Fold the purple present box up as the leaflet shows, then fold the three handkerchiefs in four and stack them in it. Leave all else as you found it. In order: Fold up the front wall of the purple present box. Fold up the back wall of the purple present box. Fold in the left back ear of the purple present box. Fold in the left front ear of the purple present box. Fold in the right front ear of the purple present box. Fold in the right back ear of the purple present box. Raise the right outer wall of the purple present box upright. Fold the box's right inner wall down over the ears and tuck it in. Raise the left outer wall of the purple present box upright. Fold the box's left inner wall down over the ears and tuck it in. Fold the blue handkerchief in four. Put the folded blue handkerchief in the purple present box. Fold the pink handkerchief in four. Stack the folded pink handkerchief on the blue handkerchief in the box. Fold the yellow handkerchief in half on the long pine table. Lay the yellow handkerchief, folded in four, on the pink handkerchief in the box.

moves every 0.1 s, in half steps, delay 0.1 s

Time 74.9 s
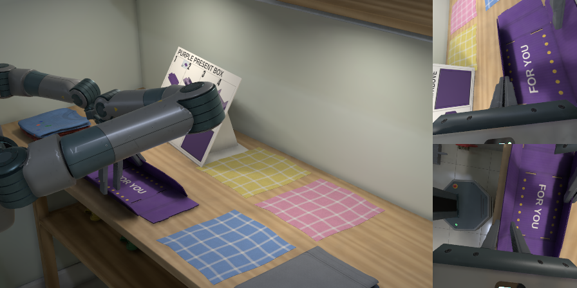C524 R420729685488598512579502562029e485643618 L438731729558580486428542444002e324678780

R527486520e500498496
R532490524e500496496
R532494524
R532498524
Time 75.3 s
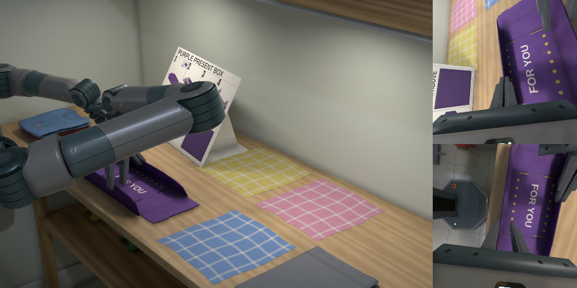C524 R424728688488598512579502562029e485643617 L438731729558580486428542444002e324678780

R530500522
R527504520
R525508520
R523512518
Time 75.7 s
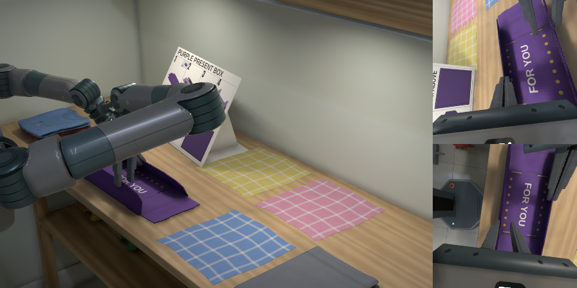C524 R429728692487598512579503562030e486644616 L438731729558580486429542444002e324678780

R521514517
R517514513
R513512509
hold
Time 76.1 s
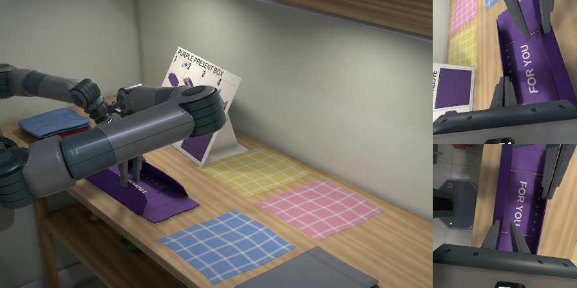C524 R432730695487598512579503562030e486646617 L438731729558580486429542444002e325678780

hold
hold
hold
R502504502
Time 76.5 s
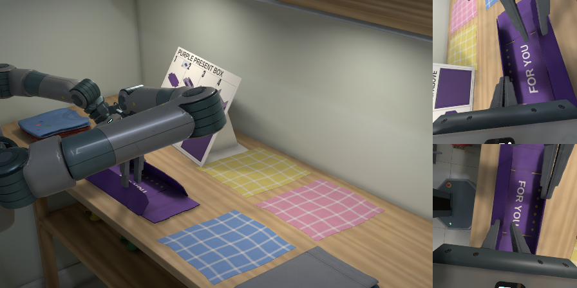C524 R433730695487598512579503562029e486646617 L438731729558580486429542444002e325678780

R506506504
R508512505
R511514507
R509516507
